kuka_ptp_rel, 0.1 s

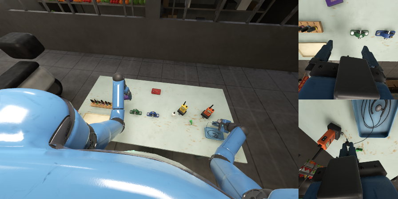R joints 34 20 67 30 -75 48, 569 -413 117, 44 29 -85, -89 3 -45, 9. L joints 21 20 94 0 -114 -21, 511 383 236, 0 0 -100, 0 -100 0, 94. Torso joints 830. Base. Camera 98 23 944, 53 18 -83, 32 -95 0

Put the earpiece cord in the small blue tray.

R: PTP_REL {A1 0.96, A2 2.31, A3 -4.61, A4 -1.14, A5 1.07, A6 1.42}
R: GRIP(0.0)
